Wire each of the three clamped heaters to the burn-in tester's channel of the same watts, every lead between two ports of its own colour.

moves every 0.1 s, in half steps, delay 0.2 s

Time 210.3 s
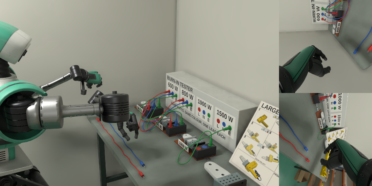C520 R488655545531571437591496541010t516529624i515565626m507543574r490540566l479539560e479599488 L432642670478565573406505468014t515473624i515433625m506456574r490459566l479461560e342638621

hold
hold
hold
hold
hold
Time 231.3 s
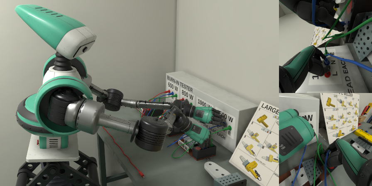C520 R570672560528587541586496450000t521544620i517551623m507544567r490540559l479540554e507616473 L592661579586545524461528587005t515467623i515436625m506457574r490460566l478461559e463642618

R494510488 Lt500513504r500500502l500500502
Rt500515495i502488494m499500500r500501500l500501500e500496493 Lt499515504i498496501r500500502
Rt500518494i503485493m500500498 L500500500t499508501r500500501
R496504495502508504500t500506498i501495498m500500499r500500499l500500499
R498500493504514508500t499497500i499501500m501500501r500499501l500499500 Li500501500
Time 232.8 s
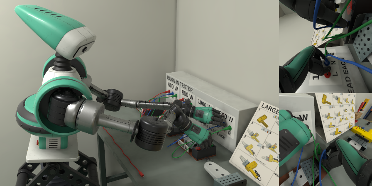C520 R570671558527588540583500444010t516529624i515565625m507544574r490540566l479538559e508615473 L592661579586546524460528587012t516473625i515435626m506457574r490460566l478461559e463642618

R502488501t500499500i500499501m499500500r500500501l500500501 Lt498498499
Rt500499500i500503501m500500501r500500501l500500501 Li500501499
Rt501506499i501497499m500500499r500500499l500500499
Rt501516495i502487495m500500497r500500497l501500497
Rt502517495i502486495m500500497
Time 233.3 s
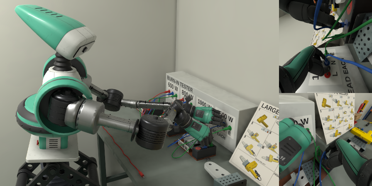C520 R570668558527587540583500444005t515533623i516563625m506543574r490540566l478539560e508614473 L592661579586546524461528587010t515471624i515435626m506457574r490460566l478461559e463642618

Rt499494501i498505502m500500502r500500502l500500502
Rt499491502i498507503m500500502r500500502l500500502
Rt499486501i498511502m500500502
Rt500492500i500506500m500500501r500500501l500500501
R500502500t500498500i500502500
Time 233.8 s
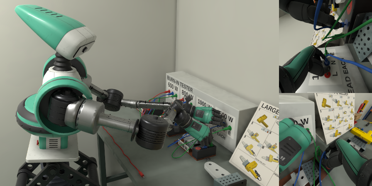C520 R570668558527587540583500444009t515530624i515564626m506543573r490540565l479539559e508614473 L592661579586546524460528587010t515471624i515435625m506457574r490460566l478461559e463642618

Ri500499500 Li499502500
Lt498500500
hold
R500498500 Li500501500
R500496500
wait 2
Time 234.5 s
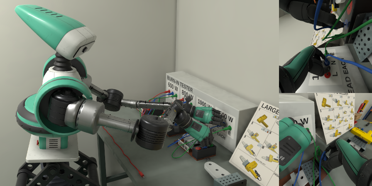C520 R570668558527587540583500444015t515526625i515568626m506543574r490540566l478539560e508614473 L592661579586546524461528587010t515471624i515435625m506457574r490460566l478461559e463642618

hold
Lt499500501
hold
R498496499
R497496498
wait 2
Lt499501499
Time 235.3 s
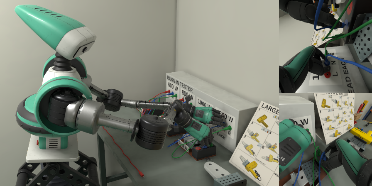C520 R570667558527587540583500444015t515526625i515568626m506543574r490540566l478539560e508614472 L592661579586545524461528587010t515471625i515435625m506457574r490460566l478461559e463642618

hold
Rt500506500i500493500
R499502502
Rt500505500i501492500
Rt500505500i501492500 Li500501500
Rt500505500i501493500
